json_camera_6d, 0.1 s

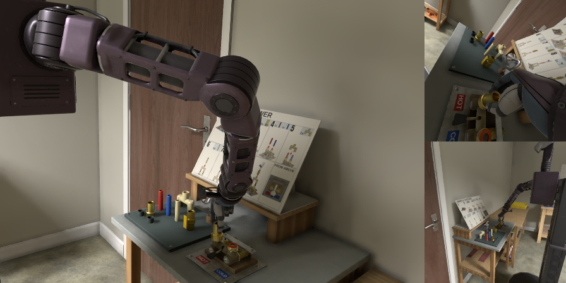R 14 225 932, -5 97 23, -20 -23 95, 17, tips 12 23 104, 20 52 106, 5 53 105, -8 34 49, -18 33 45. Base. Camera 513, 6 -97 -23
{"arm": {"position": [0.014, 0.225, 0.932], "rotation": [-0.978, -0.001, -0.206, -0.200, -0.232, 0.952], "gripper": 0.017, "thumb": [0.012, 0.023, 0.104], "index": [0.020, 0.052, 0.106], "middle": [0.005, 0.053, 0.105], "ring": [-0.008, 0.034, 0.049], "little": [-0.018, 0.033, 0.045]}, "base": [0.000, 0.000, 0.000]}

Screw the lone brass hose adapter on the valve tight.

{"arm": {"position": [0.016, 0.225, 0.932], "rotation": [-0.963, -0.110, 0.247, 0.266, -0.212, 0.940], "gripper": 0.002, "thumb": [0.015, 0.039, 0.099], "index": [0.018, 0.041, 0.102], "middle": [0.005, 0.045, 0.102], "ring": [-0.008, 0.035, 0.048], "little": [-0.018, 0.034, 0.044]}, "base": [0.000, 0.000, 0.000]}
